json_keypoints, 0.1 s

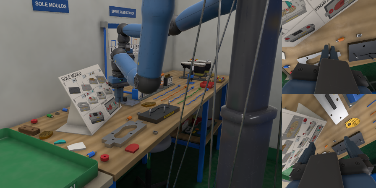R 676 52 244, -1 0 -100, -2 -100 0, 94. L 491 176 127, 6 -1 -100, 3 -100 1, 9. Base. Camera -567 667 477, 83 -49 -27, -51 -86 1
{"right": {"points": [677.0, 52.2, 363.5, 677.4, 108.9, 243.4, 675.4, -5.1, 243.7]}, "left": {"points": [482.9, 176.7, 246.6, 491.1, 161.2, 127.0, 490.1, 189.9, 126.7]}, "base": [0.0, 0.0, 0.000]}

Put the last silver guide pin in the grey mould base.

{"right": {"points": [673.0, 51.2, 366.0, 674.0, 108.0, 245.9, 672.0, -5.9, 246.0]}, "left": {"points": [479.1, 175.7, 248.4, 487.7, 164.7, 128.8, 487.0, 184.7, 128.6]}, "base": [-2.6, -0.3, 0.000]}
